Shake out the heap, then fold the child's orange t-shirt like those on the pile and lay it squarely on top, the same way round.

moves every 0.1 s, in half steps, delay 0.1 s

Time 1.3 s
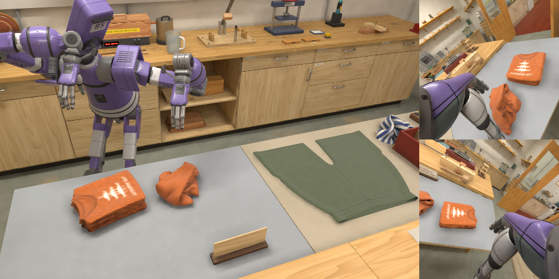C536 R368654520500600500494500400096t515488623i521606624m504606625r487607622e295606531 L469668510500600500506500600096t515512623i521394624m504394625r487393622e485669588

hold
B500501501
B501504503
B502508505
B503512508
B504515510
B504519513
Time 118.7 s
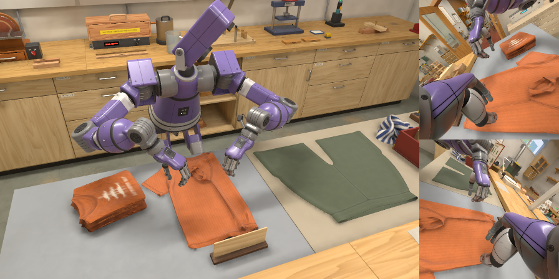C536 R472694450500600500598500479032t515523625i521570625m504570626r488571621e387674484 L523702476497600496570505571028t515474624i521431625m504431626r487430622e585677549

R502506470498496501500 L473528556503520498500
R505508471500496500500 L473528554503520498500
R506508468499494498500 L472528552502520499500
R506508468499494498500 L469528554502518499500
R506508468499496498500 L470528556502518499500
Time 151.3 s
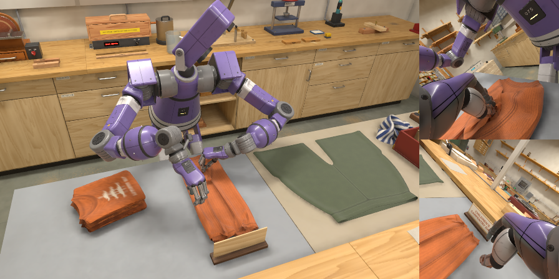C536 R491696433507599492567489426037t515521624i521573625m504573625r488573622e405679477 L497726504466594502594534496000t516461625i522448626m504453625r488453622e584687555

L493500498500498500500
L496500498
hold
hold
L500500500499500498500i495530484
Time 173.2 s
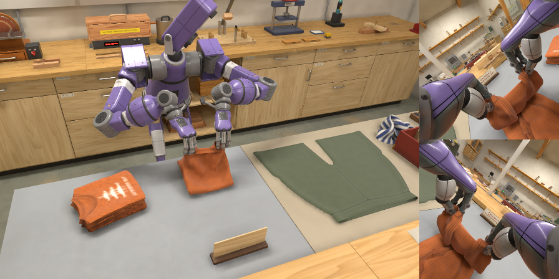C536 R482693490513597481556477420000t515538625i522552626m503552627r487547622e394684521 L512693501502597477492523597000t516453621i523443626m505444626r488451622e567669583

R491512525496500498500 L491512525497500500500
R490516526 L491514525497500500500
R488518524499500498500 L492516526497500500500
R490520526498500497500 L491518527497500500500
R489522529 L489520529496500501500
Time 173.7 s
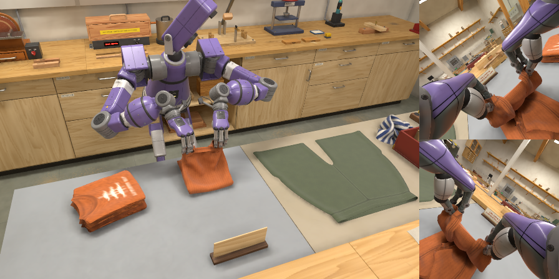C536 R480697497515596478555473421000t514538625i522552626m503552627r487547622e390688524 L510697508502597474492526596000t516453621i523443626m505444626r488451622e568672587

R488522527496500498500 L489522529494500499500
R488524527496500498500 L492526529
R489528529496500498500 L492528529497500500500
R490530526 L491528527496500501500
R490532526498500497500 L491530527496500501500e501514517
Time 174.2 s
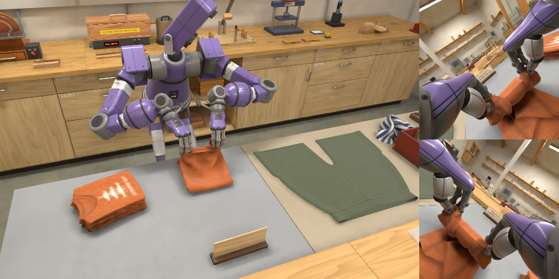C536 R477704504517595475555470422000t514538625i522552626m503552627r487547622e385693529 L507704516502595470492530595000t516453621i523443626m505444626r488451622e569677592

R490532526498500497500 L491532525496500498500
R490534523496500498500 L493534523
R490534520e479512519 L493536523497500500500
R492534519499500498500e481510517 L495536519
R493534518499500498500e482512519 L495536516497500500500
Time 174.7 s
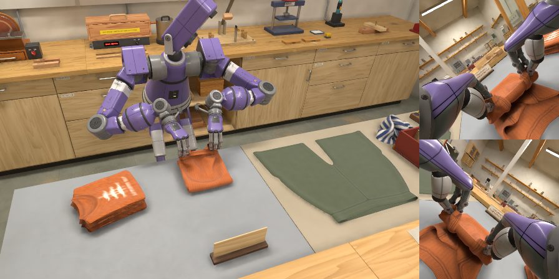C536 R475712510519594473554467423000t514538625i522552626m503552627r487547622e380697534 L505713522503594467492533594000t516453621i523443626m505444626r488451622e569682596

R494536515e485514519 L494534515
R494534512e488514517 L494534515
R496532511e489512516 L496532511
R496530511e491510515 L497530510
R496528508 L498528507
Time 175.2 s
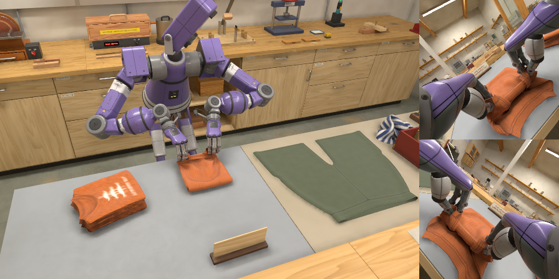C536 R474721513519594472554466423000t514538625i522552626m503552627r487547622e377700539 L504721525503594466492534594000t516453621i523443626m505444626r488451622e568686600

R498524507 L498524507
R498514504 L498514504
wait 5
L502500499
hold
hold
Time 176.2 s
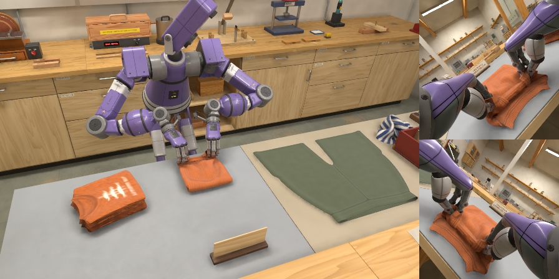C536 R473724514519594472554466423000t514538625i522552626m503552627r487547621e376701540 L504724526503594466492534594000t516453621i523443626m505444626r488451622e568688601

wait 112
R500500500502500503500t507545474 L500500500504500499500
R500500503506500505500t505534483i497480490m502492494r500506501 L500500503508500501500t503479488i496519491m499508495r499494500
R498500504509500505500t502506496i499504500m501510499r499519502 L498500504511500501500t500505500i498499498m499493499r499485501
R498500507509500505500t501483500i499519500m500523500r500526501 L498502507511500501500t500527503i499484499m499483499r499475500
R498500507508500507500t501476500i499522499m500518499r500518500 L498502507511500501500t501532504i502482499m500481500r500481500
